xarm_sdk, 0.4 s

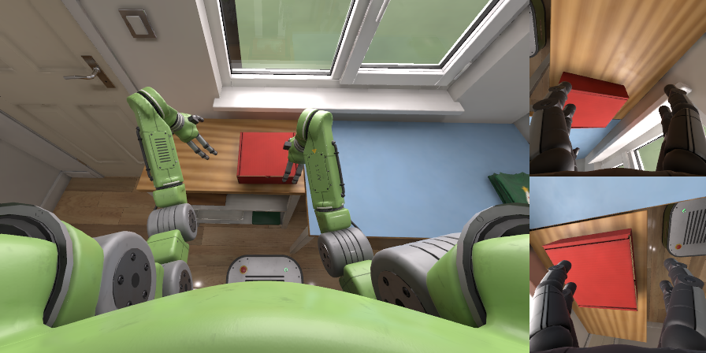R 486 -101 165, 20 10 -97, -97 15 -19, 126, tips 19 -74 147, 18 74 146, -18 74 146, -18 -74 146. L 569 233 199, 34 -25 -91, 89 41 22, 126, tips 18 74 147, 18 -74 147, -18 -74 146, -18 74 147. Base. Head 0 62. Camera 97 1 778, 47 0 -88, 0 -100 0
right.set_servo_cartesian([485.7, -100.9, 164.8, -169.1, 7.1, -97.6])
right.set_gripper_position(850)
right.move_thumb(18.7, -74.1, 146.6)
right.move_index(18.4, 74.0, 146.3)
right.move_middle(-18.4, 73.8, 146.3)
right.move_ring(-18.4, -74.3, 146.2)
left.set_servo_cartesian([568.5, 232.8, 199.4, 166.4, 21.0, 109.8])
left.set_gripper_position(850)
left.move_thumb(17.9, 74.3, 146.7)
left.move_index(18.4, -74.0, 146.6)
left.move_middle(-18.4, -73.8, 146.3)
left.move_ring(-18.4, 74.1, 146.7)
base.move(0.0, 0.0, 0.0)
head.move(0.0, 62.0)

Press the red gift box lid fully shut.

right.set_servo_cartesian([492.7, -154.7, 177.4, -168.0, 11.3, -102.1])
right.set_gripper_position(847)
right.move_thumb(18.7, -74.0, 146.6)
right.move_index(18.4, 73.9, 146.4)
right.move_middle(-18.4, 73.7, 146.3)
right.move_ring(-18.4, -74.2, 146.2)
left.set_servo_cartesian([568.6, 232.7, 199.3, 166.4, 20.9, 109.9])
left.move_thumb(18.4, 73.9, 147.3)
left.move_index(18.4, -74.5, 146.3)
left.move_middle(-18.4, -73.7, 146.3)
left.move_ring(-18.4, 74.4, 146.1)
base.move(-0.1, -0.1, 0.0)
